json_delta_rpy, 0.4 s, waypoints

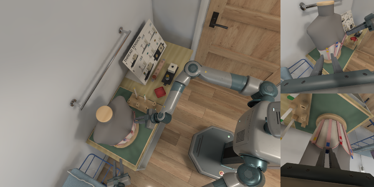R 773 128 320, 75 18 -63, -22 98 2, 14. L 780 429 367, 48 -64 -60, -78 -63 4, 30. Base. Camera 491 353 1571, 24 -32 -92, -93 -35 -13

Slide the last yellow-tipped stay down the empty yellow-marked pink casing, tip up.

{"right": {"position": {"x": 0.3, "y": 0.1, "z": -0.7}, "rotation": {"roll": 0.0, "pitch": 0.2, "yaw": 0.0}, "grip": 0.24}, "left": {"position": {"x": 0.6, "y": -0.2, "z": -0.3}}, "base": {"forward": 0.1, "left": 0.1, "turn_left": 0.0}}
